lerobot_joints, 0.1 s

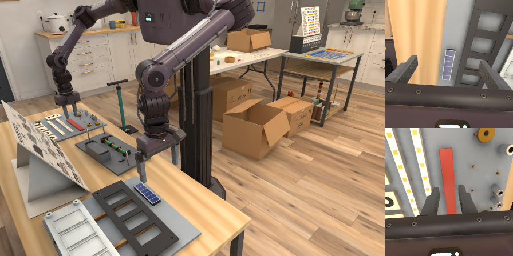R joints 50 68 -90 82 -50 -9 15, 388 -431 60, 0 0 -100, -100 7 0, 33. L joints 84 54 -115 78 -60 3 21, 499 378 157, 0 0 -100, 100 -7 0, 110. Torso joints 851. Base. Camera 913 873 618, -67 -59 -46, -66 76 -1
{"right_j1.pos": 49.9, "right_j2.pos": 67.7, "right_j3.pos": -90.3, "right_j4.pos": 82.1, "right_j5.pos": -50.1, "right_j6.pos": -9.3, "right_j7.pos": 15.2, "right_grip.pos": 30, "left_j1.pos": 84.3, "left_j2.pos": 54.1, "left_j3.pos": -115.5, "left_j4.pos": 78.0, "left_j5.pos": -59.5, "left_j6.pos": 2.6, "left_j7.pos": 21.3, "left_grip.pos": 100, "t1.pos": 851.3, "forward.pos": 0.0, "left.pos": 0.0, "turn_left.pos": 0.0}

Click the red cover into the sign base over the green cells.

{"right_j1.pos": 48.7, "right_j2.pos": 65.8, "right_j3.pos": -90.7, "right_j4.pos": 79.4, "right_j5.pos": -48.4, "right_j6.pos": -8.9, "right_j7.pos": 14.4, "right_grip.pos": 30, "left_j1.pos": 84.3, "left_j2.pos": 54.1, "left_j3.pos": -115.5, "left_j4.pos": 78.0, "left_j5.pos": -59.5, "left_j6.pos": 2.6, "left_j7.pos": 21.3, "left_grip.pos": 100, "t1.pos": 851.2, "forward.pos": 0.0, "left.pos": 0.2, "turn_left.pos": 0.0}
